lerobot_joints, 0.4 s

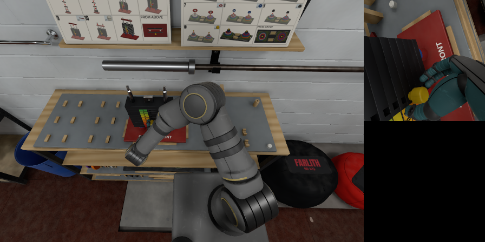R joints -24 52 43 116 -109 73 -67, 405 297 144, 97 20 -10, 0 -43 -90, 44, tips 12 11 105, 17 68 106, 3 67 105. Torso joints 589. Base. Head 0 57. Camera 14 165 787, 54 0 -84, 0 -100 0
{"j1.pos": -23.7, "j2.pos": 51.9, "j3.pos": 42.7, "j4.pos": 116.4, "j5.pos": -108.8, "j6.pos": 73.4, "j7.pos": -67.0, "grip.pos": 55, "thumb_x.pos": 12.4, "thumb_y.pos": 11.0, "thumb_z.pos": 104.7, "index_x.pos": 17.3, "index_y.pos": 67.7, "index_z.pos": 105.7, "middle_x.pos": 3.3, "middle_y.pos": 67.4, "middle_z.pos": 105.1, "t1.pos": 589.1, "forward.pos": 0.0, "left.pos": 0.0, "turn_left.pos": 0.0, "pan.pos": 0.1, "tilt.pos": 57.2}

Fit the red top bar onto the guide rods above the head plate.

{"j1.pos": -23.3, "j2.pos": 48.1, "j3.pos": 47.9, "j4.pos": 119.9, "j5.pos": -103.3, "j6.pos": 76.6, "j7.pos": -63.0, "grip.pos": 53, "thumb_x.pos": 12.4, "thumb_y.pos": 11.7, "thumb_z.pos": 104.7, "index_x.pos": 17.3, "index_y.pos": 67.0, "index_z.pos": 105.7, "middle_x.pos": 3.4, "middle_y.pos": 67.3, "middle_z.pos": 105.0, "t1.pos": 589.4, "forward.pos": -0.1, "left.pos": 0.0, "turn_left.pos": 0.0, "pan.pos": 0.0, "tilt.pos": 57.2}
